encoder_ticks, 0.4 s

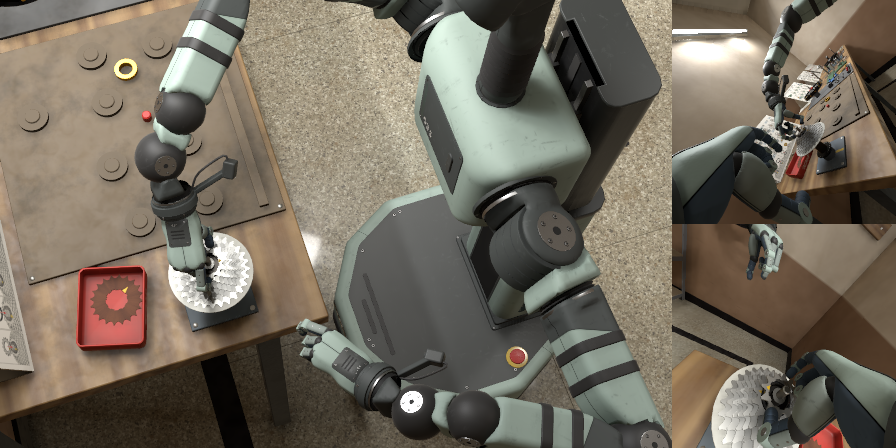R joints 120 14 54 84 17 -38 -61, 500 48 985, -24 7 -97, 31 95 0, 29, tips 13 11 91, 13 69 92, 5 38 54, -8 36 48. L joints 113 100 82 134 37 -23 -93, 389 232 1030, 27 -39 -88, -50 72 -48, 38, tips 13 -5 96, 13 -75 97, 5 -36 62, -8 -34 56. Torso joints 696. Base. Camera 506 592 2453, -13 -35 -93, -95 31 1
3414,2204,2658,3001,2241,1618,1358,29,13,11,91,13,69,92,5,38,54,-8,36,48,3332,3187,2979,3569,2469,1783,992,38,13,-5,96,13,-75,97,5,-36,62,-8,-34,56,696,0,0,2048

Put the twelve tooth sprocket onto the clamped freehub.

3409,2199,2653,2990,2235,1605,1346,14,13,15,90,14,63,90,5,38,54,-8,36,48,3332,3187,2979,3569,2469,1783,992,38,13,-5,95,13,-75,97,5,-36,62,-8,-34,56,696,0,0,2048
